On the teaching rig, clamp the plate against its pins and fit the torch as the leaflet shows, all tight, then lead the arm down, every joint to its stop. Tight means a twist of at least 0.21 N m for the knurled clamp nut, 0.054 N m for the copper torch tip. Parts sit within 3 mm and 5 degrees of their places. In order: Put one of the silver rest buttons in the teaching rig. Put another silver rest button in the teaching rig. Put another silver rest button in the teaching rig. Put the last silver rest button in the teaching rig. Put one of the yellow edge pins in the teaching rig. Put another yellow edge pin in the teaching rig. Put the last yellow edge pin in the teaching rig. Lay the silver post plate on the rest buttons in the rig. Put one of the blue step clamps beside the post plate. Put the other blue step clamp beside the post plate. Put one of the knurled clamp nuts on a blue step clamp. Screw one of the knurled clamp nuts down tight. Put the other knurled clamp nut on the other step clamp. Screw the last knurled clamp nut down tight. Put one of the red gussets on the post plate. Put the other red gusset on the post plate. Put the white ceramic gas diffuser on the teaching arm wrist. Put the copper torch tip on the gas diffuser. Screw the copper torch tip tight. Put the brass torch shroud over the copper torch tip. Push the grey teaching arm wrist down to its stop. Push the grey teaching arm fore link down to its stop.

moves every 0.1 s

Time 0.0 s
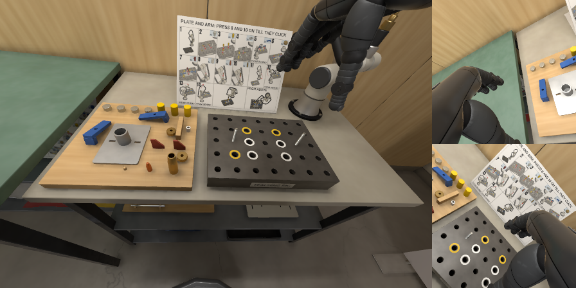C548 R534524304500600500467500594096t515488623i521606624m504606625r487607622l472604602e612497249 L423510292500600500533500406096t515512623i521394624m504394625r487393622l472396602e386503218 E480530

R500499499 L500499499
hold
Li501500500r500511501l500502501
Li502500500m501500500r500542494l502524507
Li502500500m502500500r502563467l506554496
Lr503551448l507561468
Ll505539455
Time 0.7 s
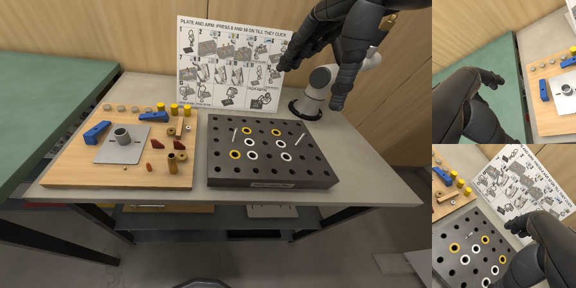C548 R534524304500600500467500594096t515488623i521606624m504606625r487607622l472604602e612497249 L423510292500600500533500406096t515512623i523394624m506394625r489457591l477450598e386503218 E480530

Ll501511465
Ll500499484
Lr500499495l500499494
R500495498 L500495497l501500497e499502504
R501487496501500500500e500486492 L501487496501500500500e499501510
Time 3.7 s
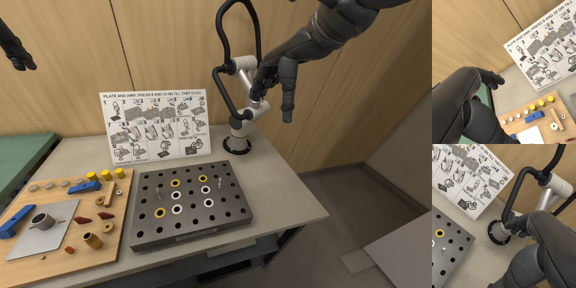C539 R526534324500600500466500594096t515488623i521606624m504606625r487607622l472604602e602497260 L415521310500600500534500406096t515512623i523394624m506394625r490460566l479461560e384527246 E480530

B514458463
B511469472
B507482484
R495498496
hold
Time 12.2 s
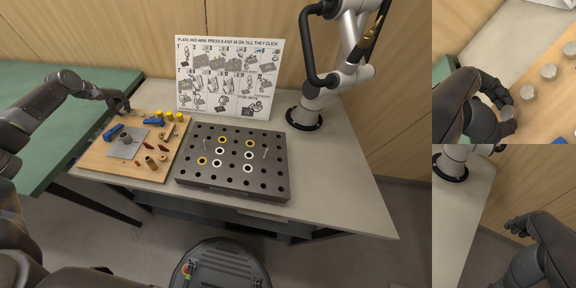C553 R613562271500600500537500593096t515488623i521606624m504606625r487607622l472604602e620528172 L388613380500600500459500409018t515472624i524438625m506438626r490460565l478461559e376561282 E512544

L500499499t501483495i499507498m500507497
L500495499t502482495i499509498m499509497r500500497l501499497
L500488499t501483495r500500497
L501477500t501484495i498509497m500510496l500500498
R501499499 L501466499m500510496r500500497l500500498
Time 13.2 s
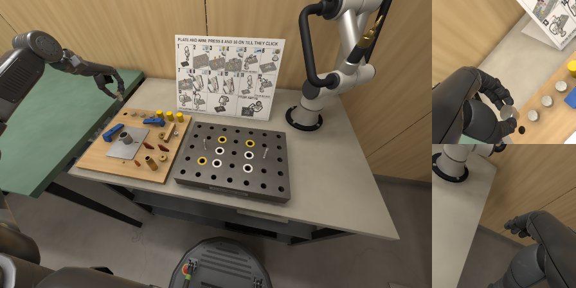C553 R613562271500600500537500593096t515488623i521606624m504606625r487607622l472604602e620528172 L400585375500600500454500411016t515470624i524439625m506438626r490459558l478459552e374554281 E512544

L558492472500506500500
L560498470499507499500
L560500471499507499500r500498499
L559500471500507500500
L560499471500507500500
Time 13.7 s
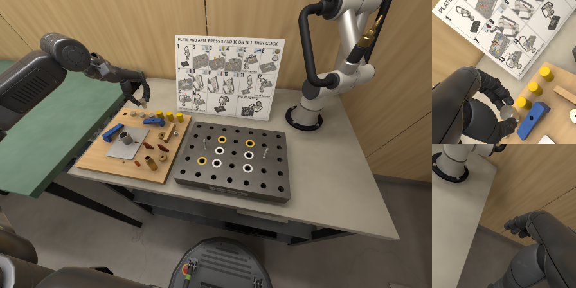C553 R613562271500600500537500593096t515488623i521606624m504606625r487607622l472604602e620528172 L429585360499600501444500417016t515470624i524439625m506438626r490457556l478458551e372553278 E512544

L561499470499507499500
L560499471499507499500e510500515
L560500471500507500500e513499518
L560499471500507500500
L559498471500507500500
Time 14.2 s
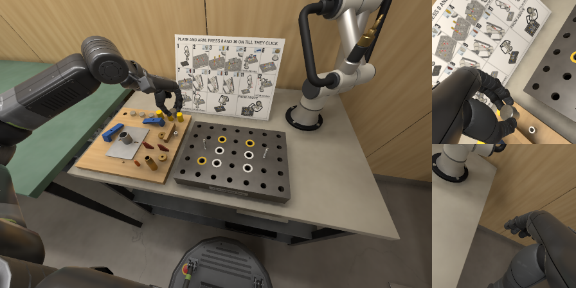C553 R613562271500600500537500593096t515488623i521606624m504606625r487607622l472604602e619528172 L460584345500600500435500424016t515470624i524439625m506438626r490457556l478458551e378554286 E512544

L558499471499507499500
L559499471499507499500
L559499472500507499500
L559499471500507500500e539499530
L558499471500507500500e544497529
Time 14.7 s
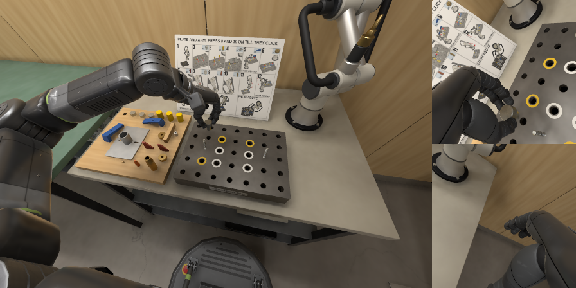C553 R613562271500600500537500593096t515488623i521606624m504606625r487607622l472604602e619528172 L490585330500600500426500433016t515470624i524439625m506438626r490457556l478458551e394556301 E512544

L558498471500507500500e548497528
L558501471500507500500e551499525
L555507472500506499500
L550514475500506499500
L532525483
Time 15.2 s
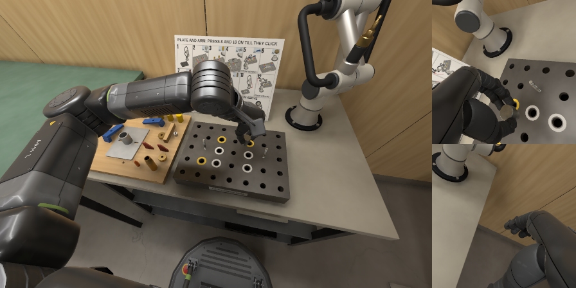C553 R613562271500600500537500593096t515488623i521606624m504606625r487607622l472604602e619528172 L518589317500600500419500442016t515470624i524439625m506438626r490457556l478458551e418556312 E512544

L514531492
L501527498
L498517500
L498508500
hold
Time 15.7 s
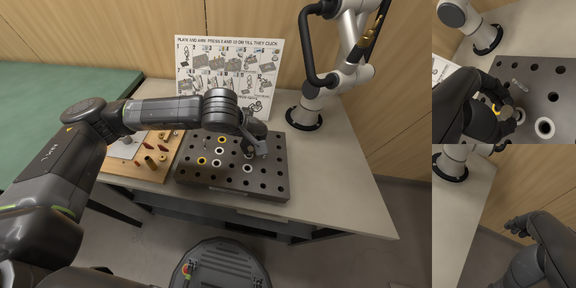C553 R613562271500600500537500593096t515488623i521606624m504606625r487607622l472604602e619528172 L520599316500600500419500442016t515470624i524439625m506438626r490457556l478458551e421563312 E512544

hold
hold
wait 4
L498499500
hold
hold
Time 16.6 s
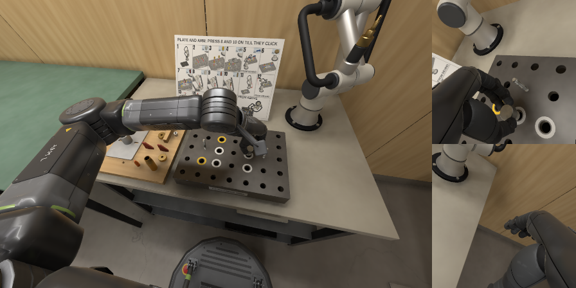C553 R613562271500600500537500593096t515488623i521606624m504606625r487607622l472604602e619528172 L519599316500600500419500442016t515470624i524439625m506438626r490457556l478458551e421563312 E512544

hold
L500502500501501501500
L501505501
L501505500501500500500
L500503500
L499503499
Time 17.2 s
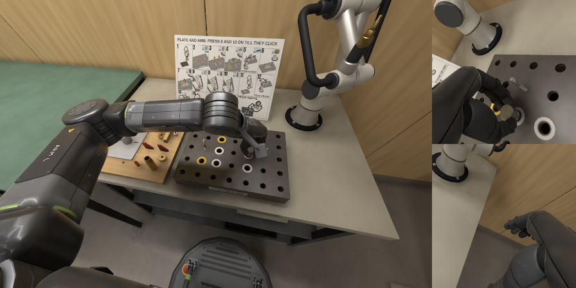C553 R613562271500600500537500593096t515488623i521606624m504606625r487607622l472604602e619528172 L520601317500600501418500442016t515470624i524439625m506438626r490457556l478458551e422564312 E512544

L499505500
L499507500
L499509500
L499508499
L499506499e500500500
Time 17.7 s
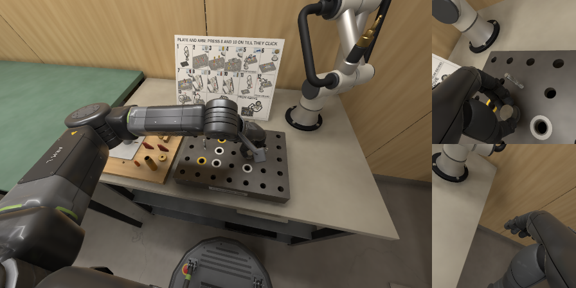C553 R613562271500600500537500593096t515488623i521606624m504606625r487607622l472604602e619528172 L520605317500600501418500442016t515471624i524440625m506438626r490457556l478458551e421567311 E512544

hold
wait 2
L499500500t501491498i499504499m500504498
L499499500t500499500i500500501m500501500
L499498500t500501500i500499500m500499500
L499496500t500502500i500499500m500498500
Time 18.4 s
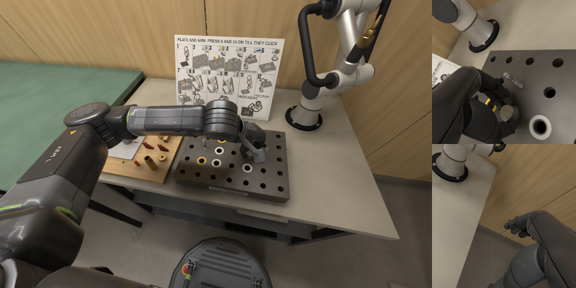C553 R613562271500600500537500593096t515488623i521606624m504606625r487607622l472604602e619528172 L520605317500600501418500442020t515473624i524438626m506437626r490457556l478458551e421566311 E512544

L499491500i500498499
L499485499t500502500i500497500m500497500
L498475500t500506500i500491500m500492500r500502504l500501503
L494467502t500504500m500493500
L477468511500499500500r500502507l501502506
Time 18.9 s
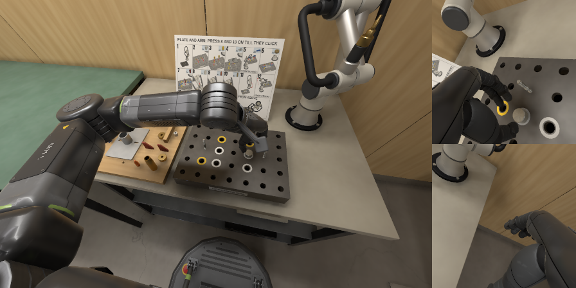C553 R613562271500600500537500593096t515488623i521606624m504606625r487607622l472604602e619528172 L518595317500600501418501442033t515478624i524430625m506429626r490459559l478459554e421561312 E512544

L458474521500498500500r500500504
L444485528500498500500r500500504l500500503
L440494530500498500500r500500502l500500502e447494477
L439499530500498500500r500500502l500500502
L440499531500497500500r500500502
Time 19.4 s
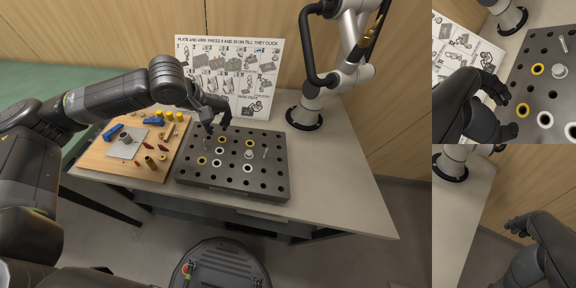C553 R613562271500600500537500593096t515488623i521606624m504606625r487607622l472604602e619528172 L491589332500600501421501439034t515478624i524429626m506429626r490459564l478461559e398557303 E512544

L439499531499497500500
L440499530499497501500r500501501
L439499531500498500500
L440500530500498500500e474495474
L439499531500497500500
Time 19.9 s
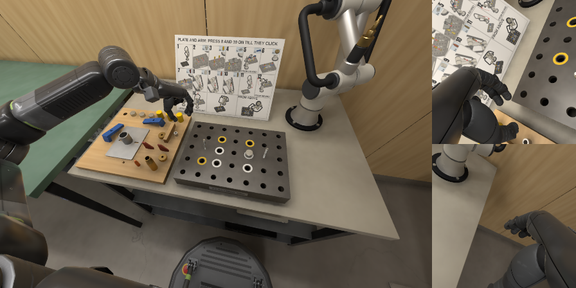C553 R613562271500600500537500593096t515488623i521606624m504606625r487607622l472604602e619529172 L460590347500600500423500436034t515478624i524429626m506429626r490460566l478461559e380556289 E512544

L440498531
L439499531500497500500
L440500530
L440500531500497501500
L441499531
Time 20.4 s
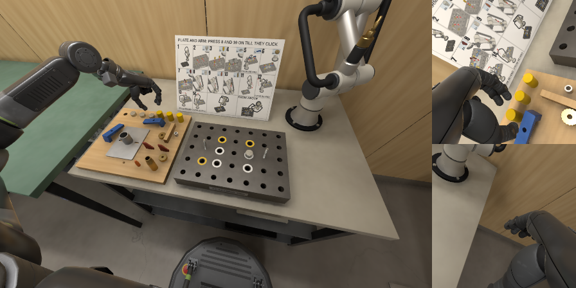C553 R613562271500600500537500593096t515488623i521606624m504606625r487607622l472604602e620528172 L430590363500600500426500432034t515478624i524429626m506429626r490460566l478461559e375556282 E512544

L441499530500498500500e502496504
L440500530500497500500
L442507529
L448516527500498501500
L466528518
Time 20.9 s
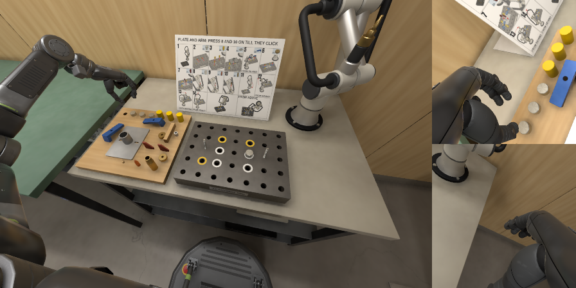C553 R613562271500600500537500593096t515488623i521606624m504606625r487607622l472604602e620528172 L402594378500600499429500430034t515478624i524429626m506429626r490460566l478461559e379556286 E512544

L484534508501499501500
L496530502
L500520500
L501510499
hold
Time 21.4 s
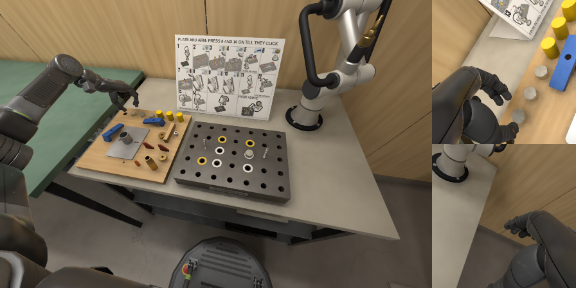C553 R613562271500600500537500593096t515488623i521606624m504606625r487607622l472604602e619528172 L399605379500600500429500429034t515478624i524429626m506429626r490460566l478461559e380560287 E512544

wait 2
L500499500
hold
L500503498
L500508496499499500500
L500514496
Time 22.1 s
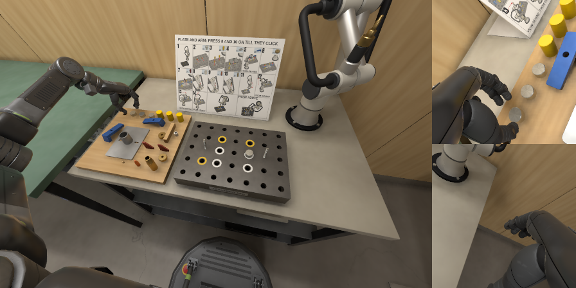C553 R613562271500600500537500593096t515488623i521606624m504606625r487607622l472604602e619528172 L399608378499600500430499429034t515478624i524429626m506429626r490460566l478461559e379561286 E512544

L500517498
L500515499
L500509500
hold
L500500499
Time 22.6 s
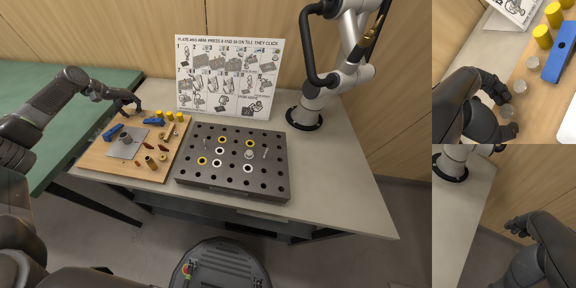C553 R613562271500600500537500593096t515488623i521606624m504606625r487607622l472604602e619528172 L399613378499600499430499429034t515478624i524429626m506429626r490460566l478461559e380563286 E512544

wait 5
L501499500
hold
hold
L501499499
hold
hold
Lt500495500i499506500m500506500
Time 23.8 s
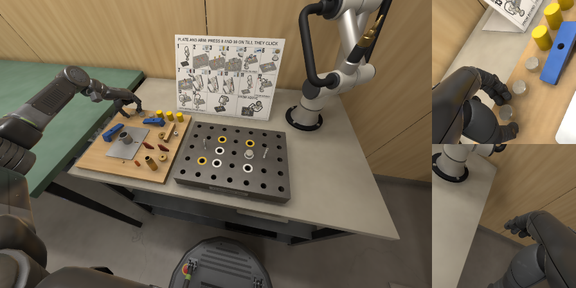C553 R613562271500600500537500593096t515488623i521606624m504606625r487607622l472604602e619528172 L400613378499600499430499429034t515478624i524429626m506429626r490460566l478461559e379563286 E512544

hold
Lt500495500i500506500m500506500
Lt500496500i500506500m500506500
Lt500496500i500506500m500506500
Lt500501500i500506500m500503500
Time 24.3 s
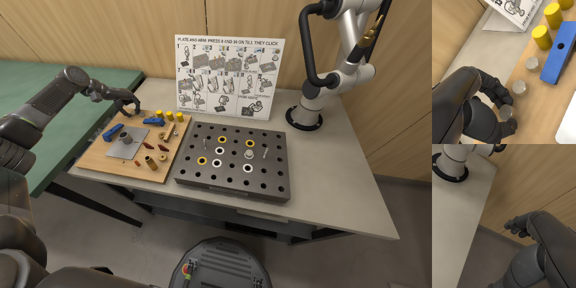C553 R613562271500600500537500593096t515488623i521606624m504606625r487607622l472604602e619528172 L400613378499600499430499429020t515472625i524438626m506437626r490460566l478461559e379563286 E512544

Lt500499500i500501500m500502499
Lt500491498i499503499m500504498r500500499
Lt501484496i499505498m500507497r500500497l501500498
Lt502481494i499508497m500509496
L500496500r500500497l501499497
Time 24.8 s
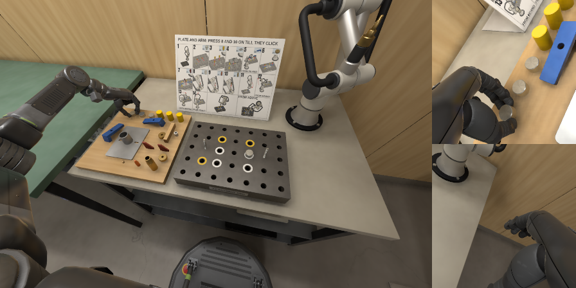C553 R613562271500600500537500593096t515488623i521606624m504606625r487607622l472604602e620528172 L400613378499600499430499429017t515471624i524440626m506438626r490460563l479461558e379563286 E512544

L500492500t501482495i498509497m500510496r500500497
L500482500l500500498
L500471499r500500497l500500498e498488501
L502458499e498484500
L504445497m499510496r500499497l500499498e498480501
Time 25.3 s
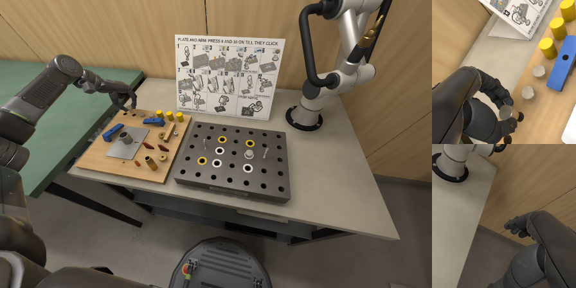C553 R613562271500600500537500593096t515488623i521606624m504606625r487607622l472604602e620528172 L400603378499600499430499429017t516471624i524440625m507438626r490460560l479460554e379559286 E512544

L516446490500501499500e495482497
L532457479r500499498l500499498
L548475470500502500500
L555488466500502500500
L558496464499503500500r499499499l500499499
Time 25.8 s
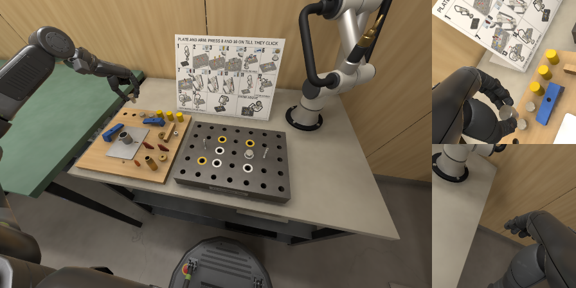C553 R613562271500600500537500593096t515488623i521606624m504606625r487607622l472604602e619528172 L417585367500600500428500430017t516471624i523440625m506438626r490459557l478459552e374554281 E512544

L558499463499503500500
L559499463500503499500
L559499464500503499500i499508497r500498499e502498503
L559499464e506497508
L558499464499502500500
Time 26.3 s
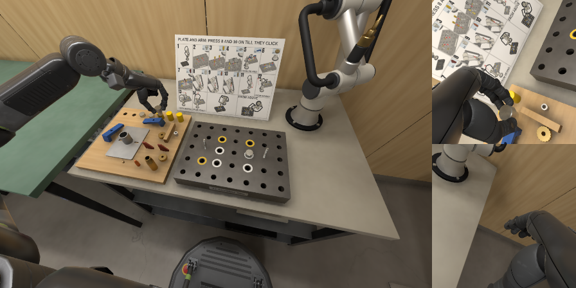C553 R613562271500600500537500593096t515488623i521606624m504606625r487607622l472604602e619528172 L447585349499600500425500434017t516471624i524440625m506438626r490457556l478458551e374553281 E512544

L558499463499503499500
L558500464499503499500
L558499464500503500500
L558499464500503500500e529499530
L558498464e534498532
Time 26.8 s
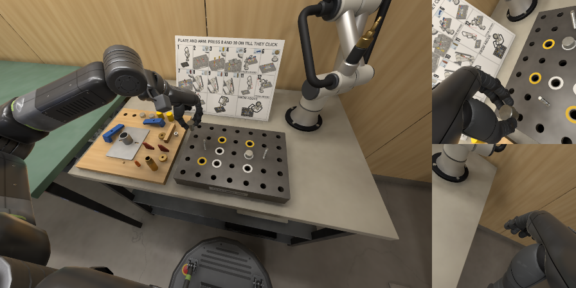C553 R613562271500600500537500593096t515488623i521606624m504606625r487607622l472604602e619529172 L473585332499600499422499437016t516471624i524440625m506438626r490457556l478458551e385555293 E512544

L558498464500502499500e540498533
L558499463500503499500
L557499463500503500500
L556502464500503500500
L554509466
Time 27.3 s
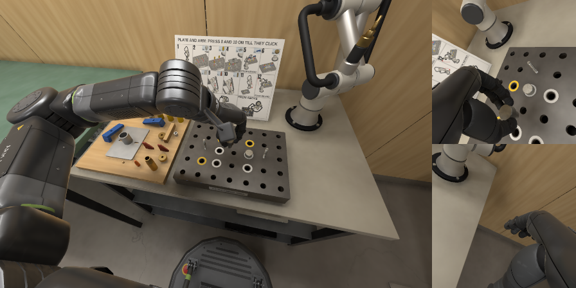C553 R613562271500600500537500593096t515488623i521606624m504606625r487607622l472604602e619528172 L506585312500600500419499441016t516471624i524440625m506438626r490457556l478458551e409554309 E512544

L542520473500502499500e547508515
L523530484
L506531494
L499523498
L498512500
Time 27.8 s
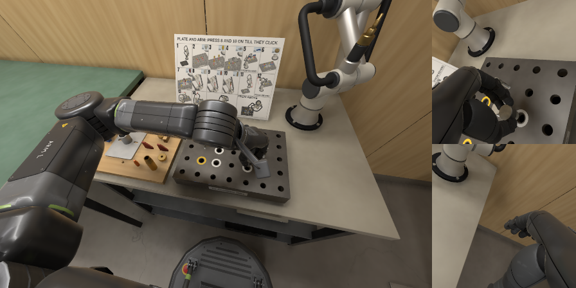C554 R613562271500600500537500593096t515488623i521606624m504606625r487607622l472604602e619528172 L517596304500600500418500442016t516471624i524440625m506438626r490457556l478458551e421560312 E512544

L500505500
L500500500
hold
hold
hold
hold
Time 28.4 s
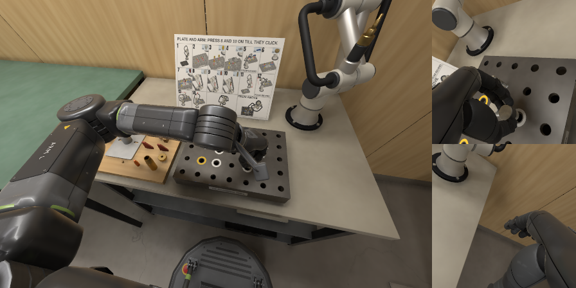C553 R613562271500600500537500593096t515488623i521606624m504606625r487607622l472604602e619528172 L517599304500600500418500442016t516471624i524440625m506438626r490457556l478458551e421561312 E512544

L498499500
hold
L498499500
hold
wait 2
L500502499500500502500t500482494
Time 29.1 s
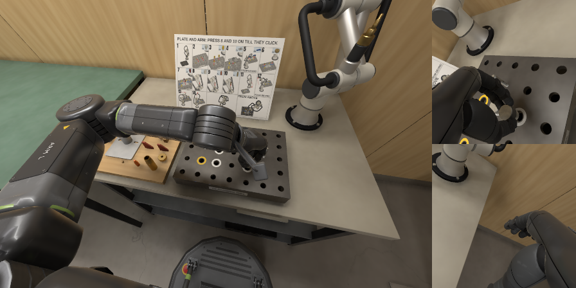C553 R613562271500600500537500593096t515488623i521606624m504606625r487607622l472604602e619528172 L517599304500600500418500442016t516471624i524440625m506438626r490457556l478458551e421561312 E512544

L500506498501500503500
L500506499
L499504499
L499503500
L499505499
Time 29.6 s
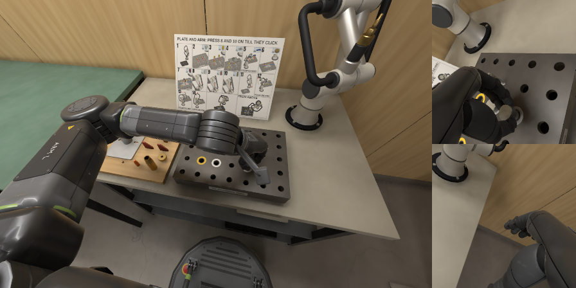C553 R613562271500600500537500593096t515488623i521606624m504606625r487607622l472604602e619528172 L517602304498600500418498442016t515470624i524440625m506438626r490457556l478458551e422562312 E512544

L499507500
L499508500
L499508500
L499506499
hold
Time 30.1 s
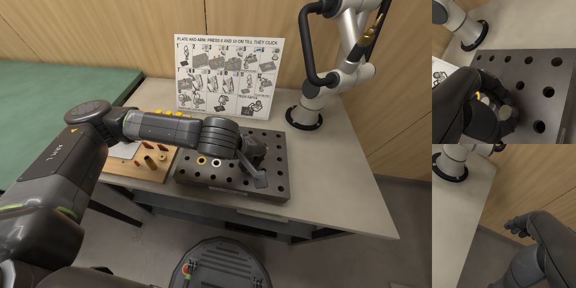C553 R613562271500600500537500593096t515488623i521606624m504606625r487607622l472604602e619528172 L517605304498600500418498442016t515470624i524440625m506438626r490457556l478458551e422565312 E512544

hold
Lt500486496i499505498m500507497
L499498500t500495499i500502499m500503499
L499497500t500501500i500499500m500499500
L499496500t500501500i500499500m500499500
L499491500t500502500i500498500m500498500
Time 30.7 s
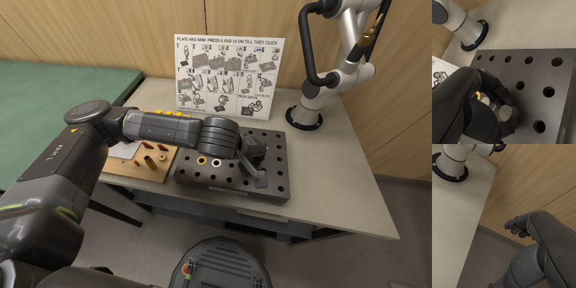C554 R613562271500600500537500593096t515488623i521606624m504606625r487607622l472604602e619528172 L517605304498600500418498442020t515472625i524439625m506436626r490457556l478458551e422565312 E512544

L499485500t500502500i500498500m500498500
L498474500t500505500i500493500m500494500r500501501l500501501e502481503
L494466503500499500500t500505500i500492500m500493499r500501502l501502504
L477466515500496500500r500502506l500501503
L458475527500494500500t500501500r500501504l501502505
